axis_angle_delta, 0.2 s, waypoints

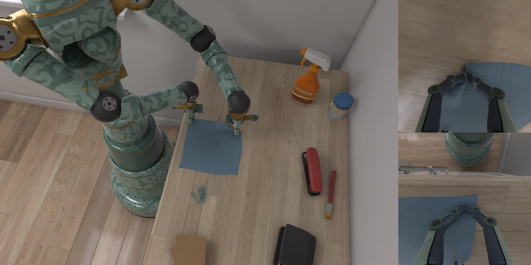R 241 193 885, 1 0 -100, -76 65 0, 0, tips 0 -4 96, 0 3 97. L 360 297 882, 0 0 -100, 82 -57 0, 0, tips 0 6 94, 0 -4 94. Camera 749 -55 1829, -42 22 -88, 54 84 -5

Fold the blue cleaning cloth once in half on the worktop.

right position: 0.0 0.1 0.4; rotation: -0.30 0.96 0.02 0.8; thumb: 0.0 0.1 -0.1; index: 0.0 -0.4 -0.2
left position: 0.0 0.0 0.0; thumb: 0.0 -1.5 -0.9; index: 0.0 2.1 -1.4
